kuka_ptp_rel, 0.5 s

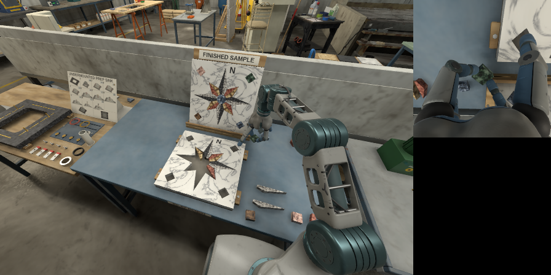R joints 39 -65 48 57 1 75 -22, 642 116 82, 0 0 -100, 68 73 0, 30, tips 0 -22 157, 103 0 153, 0 26 157, -106 0 152. Torso joints 562. Base. Camera 16 187 694, 65 21 -73, 30 -95 0

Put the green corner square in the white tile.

PTP_REL {A1 0.77, A2 -11.64, A3 -1.98, A4 5.46, A5 -0.25, A6 -3.54, A7 12.50}
GRIP(15.2)
SET_index({index_x -3.5, index_y 0.0, index_z 2.0})
SET_ring({ring_x 5.2, ring_y 0.0, ring_z 2.4})
